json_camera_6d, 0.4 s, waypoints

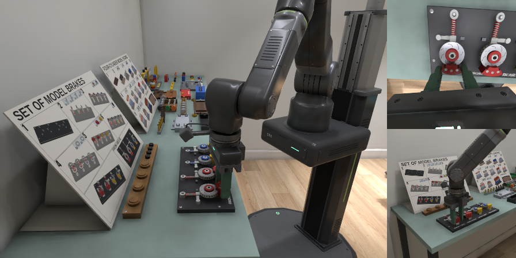R 70 140 617, 0 92 38, -16 -38 91, 38. Base. Camera 405, 0 -92 -38
{"arm": {"position": [0.070, 0.140, 0.617], "rotation": [-0.987, 0.065, -0.147, -0.161, -0.378, 0.912], "gripper": 0.038}, "base": [0.000, 0.000, 0.000]}

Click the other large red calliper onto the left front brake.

{"arm": {"position": [0.070, 0.141, 0.618], "rotation": [-0.987, 0.064, -0.145, -0.159, -0.379, 0.912], "gripper": 0.048}, "base": [0.000, 0.000, 0.000]}
